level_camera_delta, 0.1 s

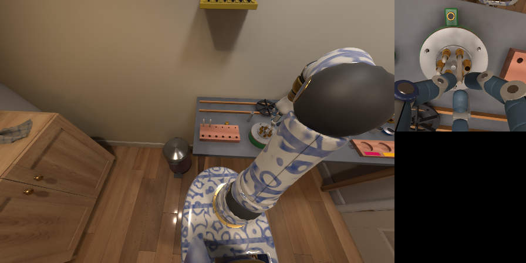R 369 490 381, -1 100 0, -92 0 39, 12, tips 0 -14 147, 12 7 146, -12 7 147. Base. Camera 672, 0 83 56, 100 0 0

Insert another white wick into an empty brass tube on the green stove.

R500496500501500500501t500499500i499500500m500500500 B500500500
